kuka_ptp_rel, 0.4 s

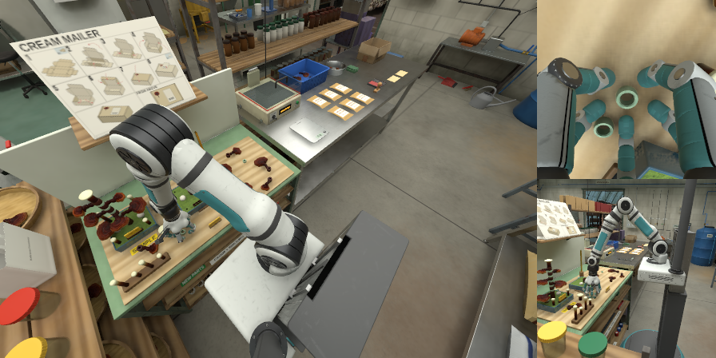R joints -20 38 118 18 21 34, 483 185 32, 2 12 -99, 87 -49 -4, 47, tips 0 -31 146, 30 -10 146, 19 26 147, -19 25 147, -30 -10 147. Torso joints 720. Base. Camera -9 134 856, 39 -44 -81, -74 -67 0

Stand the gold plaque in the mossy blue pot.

PTP_REL {A1 0.78, A2 -5.40, A3 2.11, A4 -3.82, A5 3.63, A6 0.68}
GRIP(59.7)
SET_thumb({thumb_x 0.0, thumb_y -8.5, thumb_z 0.0})
SET_index({index_x 7.9, index_y -3.0, index_z 0.0})
SET_middle({middle_x 3.8, middle_y 5.9, middle_z 0.0})
SET_ring({ring_x -3.9, ring_y 6.0, ring_z 0.0})
SET_little({little_x -8.0, little_y -1.8, little_z 0.0})
